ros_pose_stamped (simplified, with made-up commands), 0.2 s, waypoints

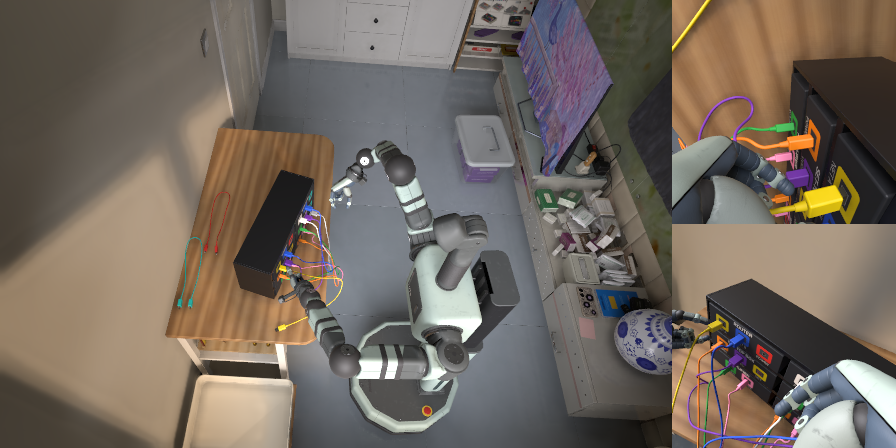R 344 -374 324, -9 51 -85, 97 -17 -20, 21, tips 13 16 104, 13 63 105, 5 37 62, -8 34 55. L 535 -184 182, 45 -89 -1, 17 7 98, 15, tips 12 -20 105, 12 -59 105, 5 -36 60, -9 -34 54. Base. Camera 479 579 1658, -7 -55 -83, -100 5 5
right_pose: {position: {x: 0.3442, y: -0.3744, z: 0.3240}, orientation: {x: -0.752, y: -0.600, z: -0.131, w: 0.238}}
right_gripper: {position: 0.0213}
right_thumb: {thumb_x: 0.0125, thumb_y: 0.0159, thumb_z: 0.1044}
right_index: {index_x: 0.0127, index_y: 0.0628, index_z: 0.1053}
right_middle: {middle_x: 0.0055, middle_y: 0.0368, middle_z: 0.0619}
right_ring: {ring_x: -0.0081, ring_y: 0.0339, ring_z: 0.0555}
left_pose: {position: {x: 0.5350, y: -0.1844, z: 0.1818}, orientation: {x: 0.674, y: 0.228, z: 0.102, w: 0.695}}
left_gripper: {position: 0.0153}
left_thumb: {thumb_x: 0.0122, thumb_y: -0.0200, thumb_z: 0.1047}
left_index: {index_x: 0.0125, index_y: -0.0594, index_z: 0.1048}
left_middle: {middle_x: 0.0054, middle_y: -0.0363, middle_z: 0.0605}
left_ring: {ring_x: -0.0086, ring_y: -0.0342, ring_z: 0.0536}
base: {forward: 0.0000, left: 0.0000, turn_left: 0.000}

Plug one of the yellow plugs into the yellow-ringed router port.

right_pose: {position: {x: 0.3439, y: -0.3743, z: 0.3240}, orientation: {x: -0.752, y: -0.600, z: -0.131, w: 0.238}}
right_thumb: {thumb_x: 0.0126, thumb_y: 0.0160, thumb_z: 0.1044}
right_index: {index_x: 0.0125, index_y: 0.0633, index_z: 0.1053}
right_middle: {middle_x: 0.0055, middle_y: 0.0369, middle_z: 0.0615}
right_ring: {ring_x: -0.0080, ring_y: 0.0337, ring_z: 0.0552}
left_pose: {position: {x: 0.5346, y: -0.1842, z: 0.1818}, orientation: {x: 0.674, y: 0.228, z: 0.101, w: 0.695}}
left_gripper: {position: 0.0131}
left_thumb: {thumb_x: 0.0123, thumb_y: -0.0215, thumb_z: 0.1047}
left_index: {index_x: 0.0124, index_y: -0.0582, index_z: 0.1048}
left_middle: {middle_x: 0.0053, middle_y: -0.0366, middle_z: 0.0623}
left_ring: {ring_x: -0.0086, ring_y: -0.0337, ring_z: 0.0557}
base: {forward: 0.0000, left: -0.0001, turn_left: 0.000}
